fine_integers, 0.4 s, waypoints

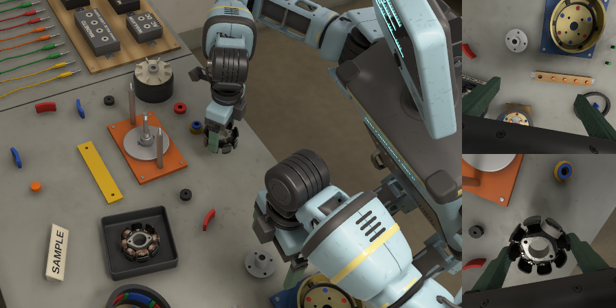R 413 -264 100, 0 0 -100, -74 -68 0, 82. L 487 112 217, 1 -1 -100, 0 100 -1, 110. Base. Camera 810 479 1029, -32 -56 -76, -91 40 9
41300,-26361,9975,28761,-12635,71,8214,48654,11174,21747,-8,31347,-94,11000,0,0,0

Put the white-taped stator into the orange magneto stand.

45478,-28987,15266,20071,-24142,23,6716,48644,11191,21769,-10,31419,-6,11000,-60,-21,-1
